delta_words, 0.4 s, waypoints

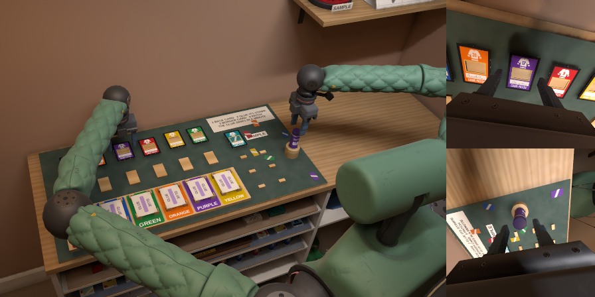R 338 1016 1180, 0 100 0, 39 0 -92, 50. L -282 1116 1145, 0 100 0, 93 0 36, 74. Base. Camera 1163, 5 69 72, 100 -7 0

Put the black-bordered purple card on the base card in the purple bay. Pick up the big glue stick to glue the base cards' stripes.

R down 77 away 1 L right 2 down 20 ccw 2
